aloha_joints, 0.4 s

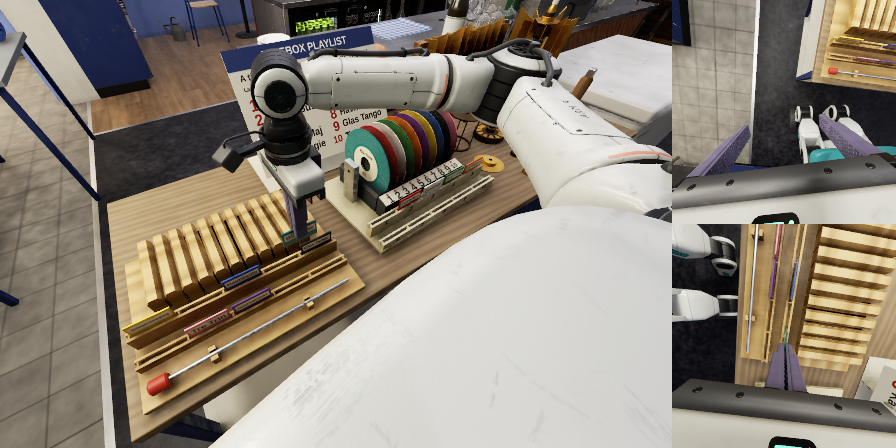R joints 87 51 -84 112 89 -94 -20, 426 -215 910, 0 1 -100, 99 -15 0, 2. L joints 123 73 -87 134 -57 108 -107, 271 280 1063, 0 0 -100, 12 -99 0, 128. Torso joints 334. Base. Head -41 49. Camera 130 -51 1301, 50 -43 -75, -65 -76 0
[2.151, 1.271, -1.510, 2.333, -1.003, 1.880, -1.865, 1.00, 1.515, 0.883, -1.467, 1.948, 1.560, -1.632, -0.356, 0.01, 0.334, 0.000, 0.000, 0.000, -0.709, 0.848]

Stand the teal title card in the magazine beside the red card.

[2.150, 1.273, -1.511, 2.336, -1.004, 1.879, -1.865, 1.00, 1.493, 1.158, -1.431, 1.997, 1.571, -1.647, -0.605, 0.00, 0.334, 0.000, 0.000, 0.000, -0.709, 0.846]
